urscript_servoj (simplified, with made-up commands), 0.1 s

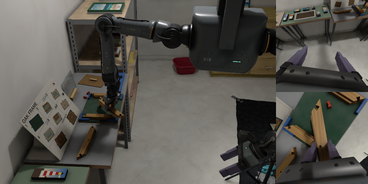R joints 7 102 -90 110 -20 -23 43, 8 -624 74, -21 -27 -94, -79 62 0, 37. L joints 77 40 -92 96 -38 13 -136, 522 17 271, 6 -74 -67, -97 11 -22, 94. Torso joints 608. Base. Camera 1240 -149 1061, -81 -19 -56, -21 98 -2
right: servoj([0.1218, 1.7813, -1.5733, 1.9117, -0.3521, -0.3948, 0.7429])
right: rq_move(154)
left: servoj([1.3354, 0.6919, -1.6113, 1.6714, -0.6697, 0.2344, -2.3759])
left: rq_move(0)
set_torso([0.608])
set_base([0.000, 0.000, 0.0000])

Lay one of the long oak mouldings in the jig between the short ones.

right: servoj([0.1242, 1.7848, -1.6065, 1.8808, -0.3786, -0.2969, 0.9956])
right: rq_move(254)
